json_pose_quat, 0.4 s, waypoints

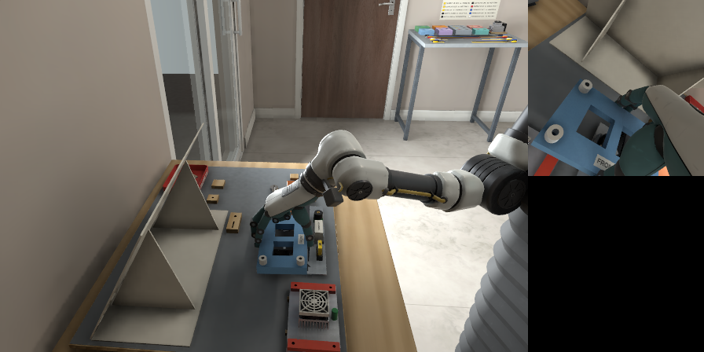R 571 -214 938, 0 1 -100, 95 -30 0, 92, tips 15 -7 124, 24 100 125, 6 100 125, -10 42 56, -22 42 51. Base. Camera 728 378 1466, -17 -84 -52, -98 21 -2
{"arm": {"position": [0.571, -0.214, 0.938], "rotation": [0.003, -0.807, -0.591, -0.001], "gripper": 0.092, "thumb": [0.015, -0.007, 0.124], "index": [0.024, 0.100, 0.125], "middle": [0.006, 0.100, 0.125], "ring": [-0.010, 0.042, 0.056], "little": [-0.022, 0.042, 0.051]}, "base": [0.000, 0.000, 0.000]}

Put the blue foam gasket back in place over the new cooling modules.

{"arm": {"position": [0.569, -0.221, 0.970], "rotation": [0.001, -0.806, -0.591, -0.001], "gripper": 0.076, "thumb": [0.015, 0.016, 0.126], "index": [0.024, 0.088, 0.127], "middle": [0.006, 0.089, 0.125], "ring": [-0.010, 0.043, 0.056], "little": [-0.022, 0.041, 0.051]}}
